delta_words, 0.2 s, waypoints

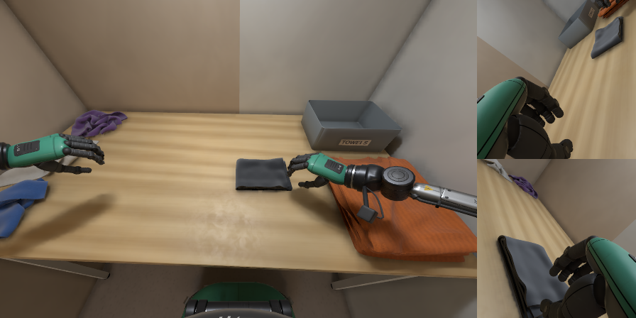R 182 407 294, -36 88 30, -69 -47 55, 32, tips 15 23 125, 21 70 126, 4 71 125, -13 71 121, -27 73 109. L -413 342 294, 27 89 36, -81 42 -41, 31, tips 15 -24 124, 21 -69 125, 4 -69 125, -13 -70 122, -28 -72 109. Base. Head 0 40. Camera 496, 0 73 68, 100 0 0

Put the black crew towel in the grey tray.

R left 1 away 1 tipaway 0 open 6t500496500i500504500m500504500r500504500l500504500 L away 1 open 1t500500500i500500500m500500500r500500500 B500500500 E500500
